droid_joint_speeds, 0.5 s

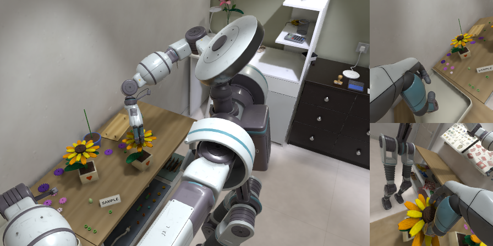R joints 106 57 -114 112 -57 58 99, 501 -184 228, 0 0 -100, -48 87 0, 65, tips 22 15 153, 34 100 155, 9 101 155. L joints 110 85 -101 112 91 -50 -3, 602 438 353, 0 0 -100, -87 49 0, 14, tips 24 -34 133, 26 -82 135, 9 -54 93. Torso joints 545. Base. Camera -88 828 1271, 24 -73 -64, -95 -31 0

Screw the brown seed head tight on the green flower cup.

[-0.02, -0.40, 0.03, -0.20, -0.10, 0.88, -1.21, 0.45, 0.000, 0.000, 0.000, 0.000, 0.000, 0.000, 0.000, 0.000, 0.000, 0.00, 0.00, 0.00, 0.01, 0.00, 0.00, 0.01, 0.88, 0.000, 0.000, 0.000, 0.000, 0.000, 0.000, 0.000, 0.000, 0.000, -0.001, 0.000, 0.000, 0.000]
